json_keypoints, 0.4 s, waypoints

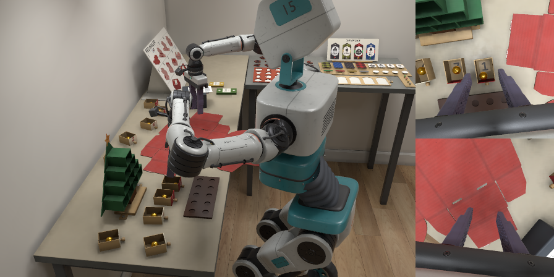R 533 -163 875, 0 0 -100, 85 -53 0, 50. L 374 287 883, 16 6 -98, 35 -94 0, 57. Base. Camera -278 1205 1649, 42 -75 -50, -88 -47 -3
{"right": {"points": [532.5, -163.5, 994.8, 503.0, -144.5, 874.8, 562.3, -181.8, 874.7]}, "left": {"points": [354.3, 280.1, 1001.1, 387.1, 251.5, 882.9, 360.3, 323.3, 883.0]}, "base": [0.0, 0.0, 0.000]}

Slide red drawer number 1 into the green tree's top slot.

{"right": {"points": [532.6, -162.4, 994.6, 503.1, -143.5, 874.6, 562.4, -180.8, 874.6]}, "left": {"points": [354.4, 281.2, 1001.2, 387.2, 252.6, 883.0, 360.4, 324.4, 883.1]}, "base": [-8.0, -0.1, 0.086]}
